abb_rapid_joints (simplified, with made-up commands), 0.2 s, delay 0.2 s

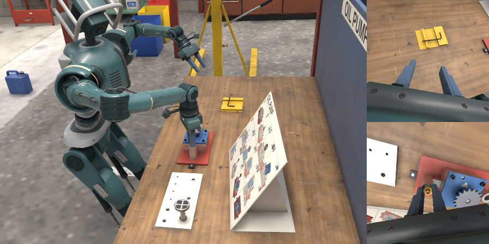R joints 106 46 -113 106 -83 75 -149, 449 -204 948, 1 0 -100, -45 89 0, 17. L joints 107 99 -104 129 -95 53 6, 413 346 1019, 59 -28 -76, -43 -90 -1, 51. Torso joints 398. Base. Camera 679 -1374 1743, -18 84 -51, 98 17 -8
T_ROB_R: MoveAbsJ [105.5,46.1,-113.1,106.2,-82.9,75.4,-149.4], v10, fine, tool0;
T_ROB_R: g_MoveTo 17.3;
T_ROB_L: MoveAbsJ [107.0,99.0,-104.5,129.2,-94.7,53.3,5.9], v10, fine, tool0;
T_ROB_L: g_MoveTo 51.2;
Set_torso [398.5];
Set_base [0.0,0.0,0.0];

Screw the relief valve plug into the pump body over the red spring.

T_ROB_R: MoveAbsJ [107.2,45.7,-115.1,106.1,-81.9,74.3,-96.7], v40, fine, tool0;
T_ROB_R: g_MoveTo 0.0;
T_ROB_L: MoveAbsJ [107.1,99.0,-104.3,129.3,-94.7,53.5,6.0], v10, fine, tool0;
Set_torso [397.7];
Set_base [0.2,0.1,0.0];
